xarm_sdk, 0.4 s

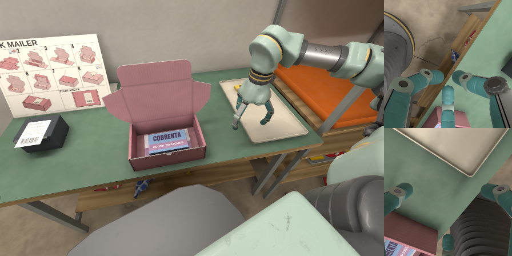R 375 -398 118, 0 0 -100, -97 25 0, 99, tips 0 -59 147, 49 28 147, -49 28 147. L 370 271 191, 21 0 -98, 69 71 15, 14, tips 0 15 146, 13 -8 146, -13 -8 147. Base. Head -28 48. Camera 93 -38 531, 59 -31 -74, -47 -88 0
right.set_servo_cartesian([374.7, -398.1, 118.4, -179.9, 0.3, -104.4])
right.set_gripper_position(592)
right.move_thumb(0.0, -59.4, 146.7)
right.move_index(48.9, 28.2, 146.9)
right.move_middle(-49.1, 28.4, 146.7)
left.set_servo_cartesian([369.7, 270.6, 191.2, 171.4, 8.3, 134.2])
left.set_gripper_position(86)
left.move_thumb(0.0, 15.2, 146.4)
left.move_index(13.1, -7.7, 146.2)
left.move_middle(-13.1, -7.5, 146.6)
base.move(0.0, 0.0, 0.0)
head.move(-28.0, 47.9)

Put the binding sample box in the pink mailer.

right.set_servo_cartesian([460.4, -493.6, 123.5, -179.8, -0.1, -103.6])
right.set_gripper_position(539)
right.move_thumb(0.0, -57.0, 146.7)
right.move_index(47.1, 26.9, 146.9)
right.move_middle(-47.5, 27.1, 146.9)
left.set_servo_cartesian([370.4, 270.7, 190.8, 171.4, 8.2, 134.2])
left.move_thumb(0.0, 15.3, 146.4)
left.move_index(13.5, -7.8, 146.2)
left.move_middle(-13.0, -7.6, 146.6)
head.move(-27.9, 47.9)
